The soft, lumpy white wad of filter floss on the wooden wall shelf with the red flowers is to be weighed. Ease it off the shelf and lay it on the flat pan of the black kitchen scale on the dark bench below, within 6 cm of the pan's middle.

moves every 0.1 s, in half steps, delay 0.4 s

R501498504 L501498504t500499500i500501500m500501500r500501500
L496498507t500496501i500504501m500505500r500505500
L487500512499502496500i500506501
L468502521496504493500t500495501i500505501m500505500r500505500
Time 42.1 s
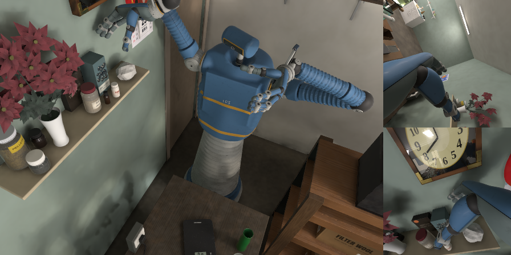C548 R423669539448566445427500569154t526483696i537667699m507668700r478668694e469669650 L574681483402487483486483597154t526517696i537333699m507332700r478331694e732725514

L446506531495508489500t500494501m500500501r500504500
L424510541492510486500t500491502i500503501m500501500
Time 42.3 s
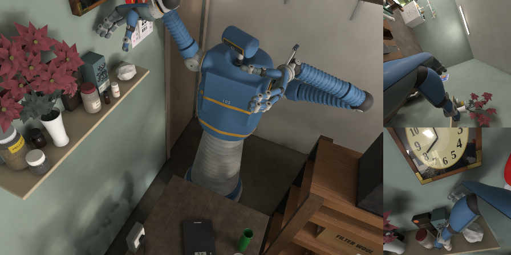C548 R423669539448566445427500568154t526483696i537667699m507668700r478668694e469669650 L574681483402487483486483597154t526516697i537334699m507333700r478332694e732725514

L406514550491512482500t500499500i500501500m500502500
L397514556489514480500
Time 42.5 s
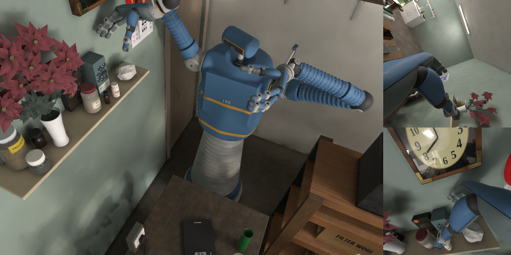C548 R423669538448566445427500568154t526483696i537667699m507668700r478668694e469669650 L573682484402488484486483598151t527514697i537338700m507337700r478336694e732725514

L394516559489514480500m500502500e416440471
L394516561488516478500e412444472
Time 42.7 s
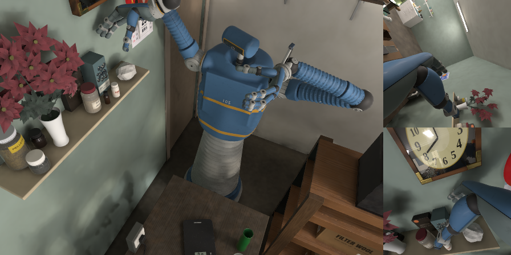C548 R423669539448566445427500569154t526483696i537667699m507668700r478668694e469669650 L566683488401493488489486598144t527509698i537340700m507337700r478339694e727720512

L396516561488516478500
L398516560486516479500
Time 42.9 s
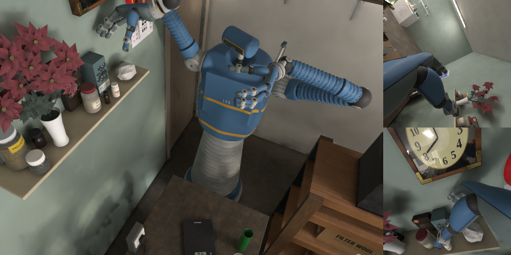C548 R423669538448566445427500569154t526483696i537667699m507668700r478668694e469669650 L559685491400498491491489599142t527507699i537341700m507339700r478339694e724717511

L398516560487516481500
L398516560487516481500
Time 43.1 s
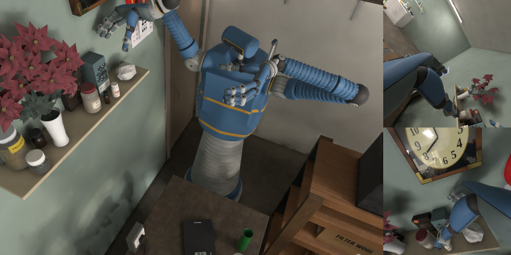C548 R423669539448566445427500569154t526483696i537667699m507668700r478668694e469669650 L549687497400504495495493600144t527509698i537341700m507340700r478339694e717711509

L396516561487516481500e400456489
L396516561485516481500e396462490
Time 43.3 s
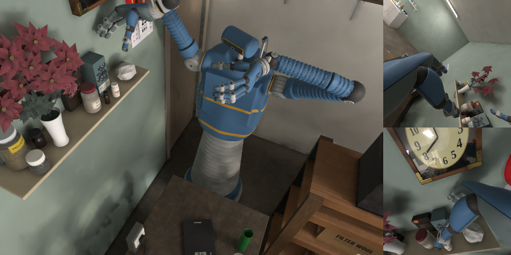C548 R423669539448566445427500569154t526483696i537667699m507668700r478668694e469669650 L539689502401511500500497600144t527509698i537341700m507340700r478339694e708705507

L398516558485516483500
L398516558486516485500
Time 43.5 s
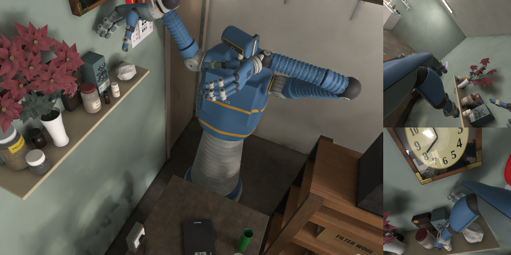C548 R423669539448566445427500569154t526483696i537667699m507668700r478668694e469669651 L527692509402519505506502600144t527510698i537341700m507340700r478339694e696697506

L400516558486516485500
L400516560486516485500
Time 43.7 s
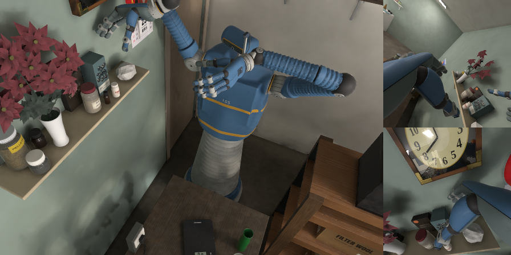C548 R423669539448566445427500569154t526483696i537667699m507668700r478668694e469669651 L519693513403524509510505599144t527510698i537341700m507340700r478339694e691694506

L400514558486516485500e390478509
L398512558486516487500
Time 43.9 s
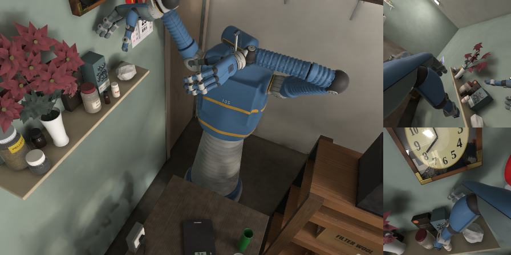C548 R422669539448566445427500569154t526483696i537667699m507668700r478668694e469669650 L509695519406531512516509598144t527510698i537341700m507340700r478339694e682690506

L398514558486516487500
L398514558487516489500
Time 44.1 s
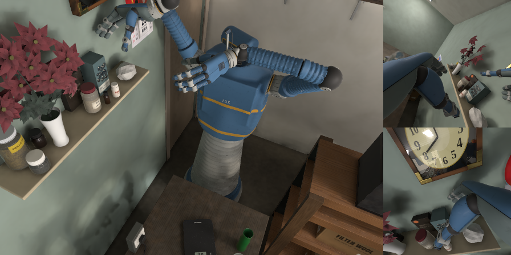C548 R422669539448566445427500569154t526483696i537667699m507668700r478668694e469669650 L500698524408536516521513597144t527510698i537341700m507340700r478339694e672687508

L398514558487516489500
L398512558487514489500e384498525
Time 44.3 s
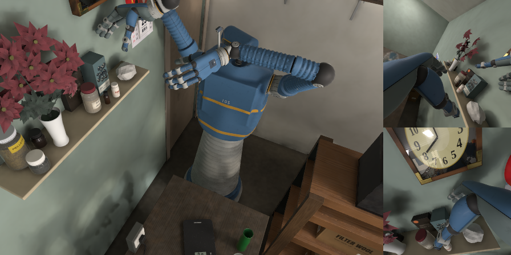C548 R423669539448566445427500569154t526483696i537667699m507668700r478668694e469669650 L490700530411542519527516595144t527510698i537341700m507340700r478339694e663684509

L398512558487514491500
L404510552488512493500
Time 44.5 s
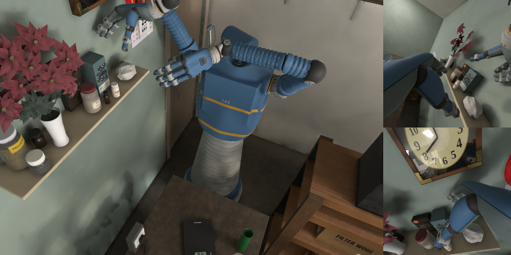C548 R423669539448566445427500569154t526483696i537667699m507668700r478668694e469668650 L480702535415547522533518592144t527510698i537341700m507340700r478339694e653682511

L415510547490512494500
L437506535493508498500
